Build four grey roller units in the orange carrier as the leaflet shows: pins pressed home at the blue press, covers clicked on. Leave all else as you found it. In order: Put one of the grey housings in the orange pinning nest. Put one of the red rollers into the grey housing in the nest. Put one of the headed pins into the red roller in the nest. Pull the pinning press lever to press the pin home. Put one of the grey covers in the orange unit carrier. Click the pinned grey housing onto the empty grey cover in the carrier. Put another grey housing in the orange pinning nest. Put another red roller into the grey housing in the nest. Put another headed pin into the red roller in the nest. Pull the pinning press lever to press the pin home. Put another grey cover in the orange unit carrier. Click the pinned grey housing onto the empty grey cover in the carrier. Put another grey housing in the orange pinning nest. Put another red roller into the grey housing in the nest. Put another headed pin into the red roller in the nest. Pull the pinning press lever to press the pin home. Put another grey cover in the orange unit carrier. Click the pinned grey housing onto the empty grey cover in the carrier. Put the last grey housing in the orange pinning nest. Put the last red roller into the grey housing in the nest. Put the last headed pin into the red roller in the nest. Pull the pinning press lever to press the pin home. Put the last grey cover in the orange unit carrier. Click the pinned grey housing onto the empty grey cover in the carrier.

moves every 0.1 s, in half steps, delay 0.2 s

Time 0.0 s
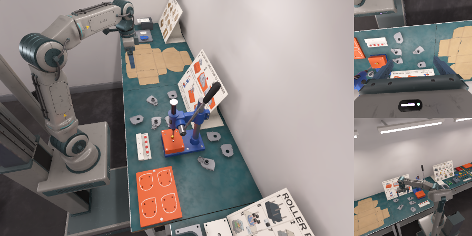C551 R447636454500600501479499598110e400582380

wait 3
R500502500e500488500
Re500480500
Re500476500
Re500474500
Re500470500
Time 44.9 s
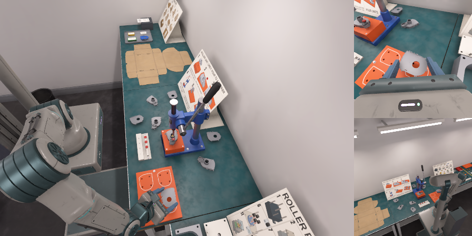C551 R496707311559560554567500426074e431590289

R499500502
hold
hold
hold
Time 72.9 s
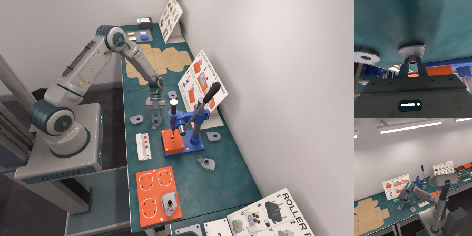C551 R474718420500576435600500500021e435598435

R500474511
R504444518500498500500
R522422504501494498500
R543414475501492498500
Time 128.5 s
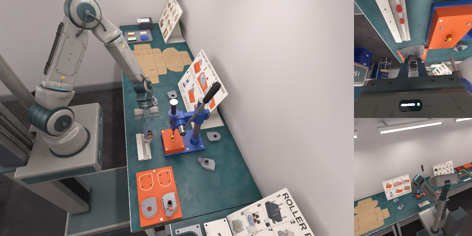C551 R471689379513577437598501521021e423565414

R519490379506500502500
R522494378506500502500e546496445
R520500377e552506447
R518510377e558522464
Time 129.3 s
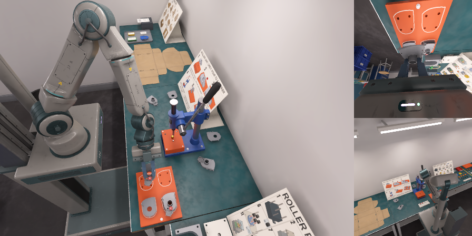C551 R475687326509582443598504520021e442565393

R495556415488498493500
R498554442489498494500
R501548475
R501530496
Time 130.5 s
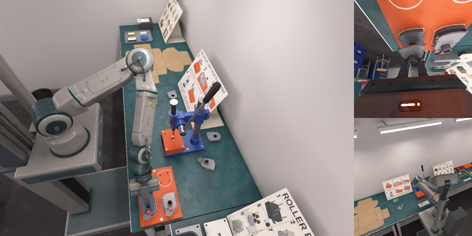C551 R475705299513575436598500521021e466608407

hold
hold
hold
R501516503
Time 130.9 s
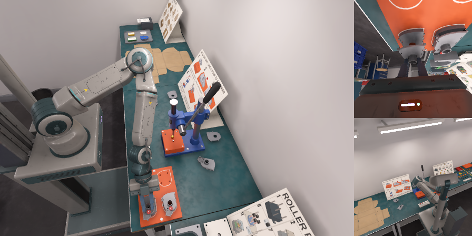C551 R475705299513575436598500520021e466608407

R503530503498498499500
R501530503e503552520
R501522503
R500516500
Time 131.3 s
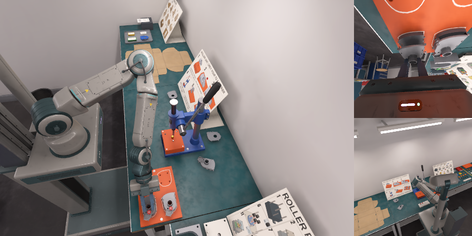C551 R475708299513575435598500521021e467612408

R501514498
R500512500
hold
hold
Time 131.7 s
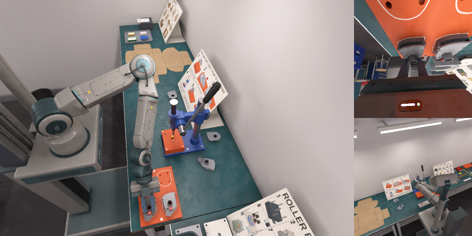C551 R475711299514575435598500521021e467618410

R500508500502500501510
R500502500502500501513
hold
hold
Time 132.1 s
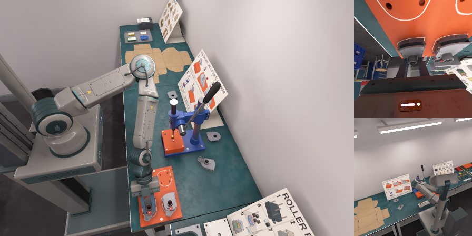C551 R475712300514575435598500521031e467618410

hold
hold
hold
hold
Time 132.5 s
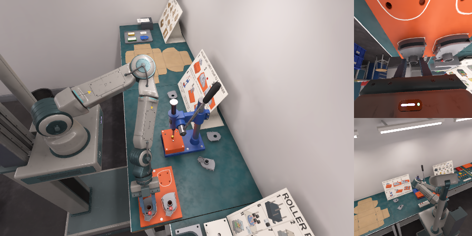C551 R475711299514575435598500521034e467617409

hold
hold
hold
hold
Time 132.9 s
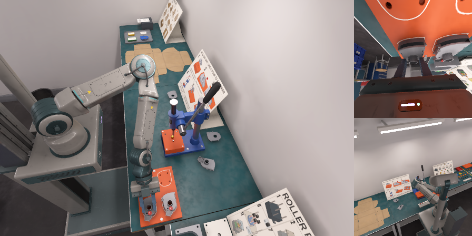C551 R475711299514575435598500521034e467617409

hold
hold
hold
hold
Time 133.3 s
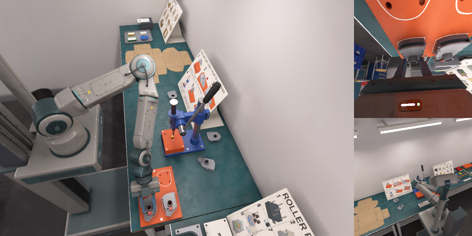C551 R475711299514575435598500521034e467617409

hold
hold
hold
hold
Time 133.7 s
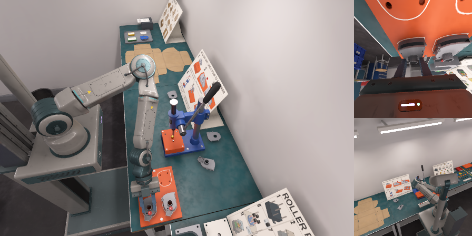C551 R475711299514575435598500521034e467617409

hold
hold
hold
hold
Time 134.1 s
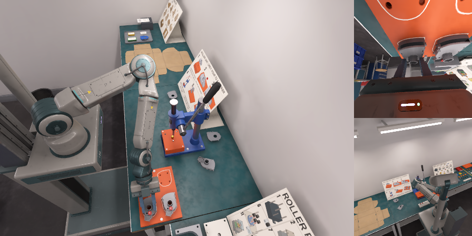C551 R475711299514575435598500521034e467617409

hold
hold
hold
hold
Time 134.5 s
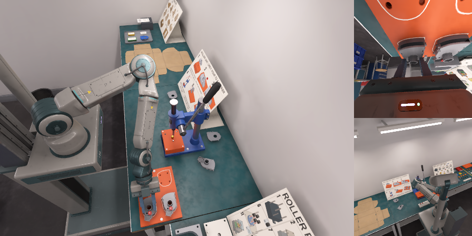C551 R475711299514575435598500521034e467617409

hold
hold
hold
hold
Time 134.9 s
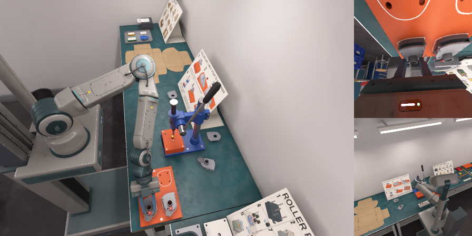C551 R475711299514575435598500521034e467617409

hold
hold
hold
hold
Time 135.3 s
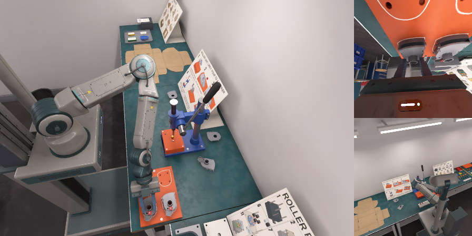C551 R475711299514575435598500521034e467617409

hold
hold
hold
hold
